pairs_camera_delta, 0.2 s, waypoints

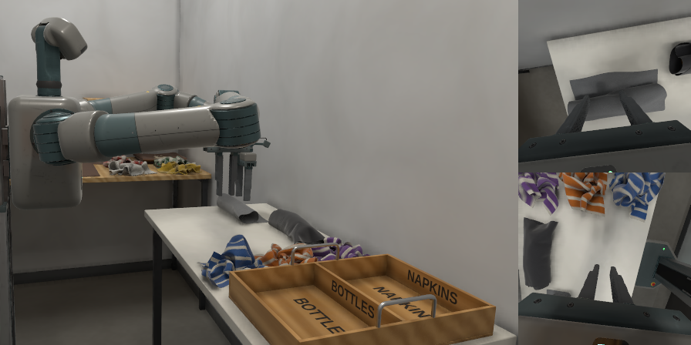R -99 55 1458, -4 99 16, -92 3 -39, 26. L -61 85 1856, -4 99 16, 39 16 -91, 70. Base. Camera 445, 4 -99 -16

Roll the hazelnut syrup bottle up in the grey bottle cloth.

R: position x=+0 y=+0 z=+0 | L: position x=-4 y=-12 z=-4 rotation rx=-0.3 ry=+0.7 rz=-0.4 | base forward=+0 left=+0 turn_left=+0.0
